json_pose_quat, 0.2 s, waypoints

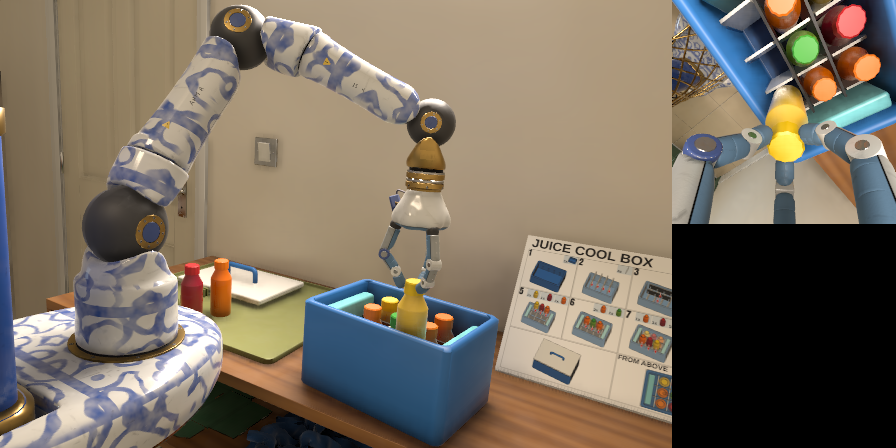R 361 -315 242, -4 -1 -100, 39 -92 -1, 27, tips 0 -20 146, 20 12 146, -18 11 145. Base. Camera -398 -620 493, 84 51 -20, 53 -85 6
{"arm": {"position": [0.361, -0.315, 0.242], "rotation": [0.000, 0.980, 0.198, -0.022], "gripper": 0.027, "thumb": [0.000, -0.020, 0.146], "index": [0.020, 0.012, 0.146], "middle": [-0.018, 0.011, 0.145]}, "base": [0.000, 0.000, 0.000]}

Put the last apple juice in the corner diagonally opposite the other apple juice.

{"arm": {"position": [0.361, -0.316, 0.216], "gripper": 0.012, "thumb": [0.000, 0.005, 0.131], "index": [-0.014, -0.008, 0.122], "middle": [0.014, -0.006, 0.123]}}
